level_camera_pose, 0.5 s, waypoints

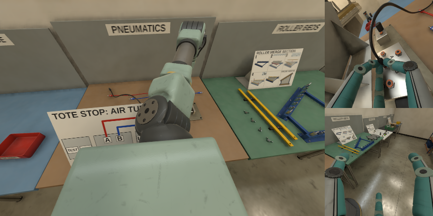R 326 134 -412, 79 35 51, 36 41 -84, 142, tips 0 -82 147, 71 41 147, -71 41 147. L -103 498 408, -91 36 -21, -21 5 98, 4, tips 0 20 145, 5 -2 147, -5 -1 147. Base. Head 85 49. Camera 580, 0 75 66, 100 0 0
R582533147579535551536541416142t500500500i500500500m500500500 L474625352409536479479505598004t500500500i500500500m500500500 B500500500 E500500

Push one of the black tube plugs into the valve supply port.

L475627352410537479480506598029t500477488i467519469m532517469 E499500
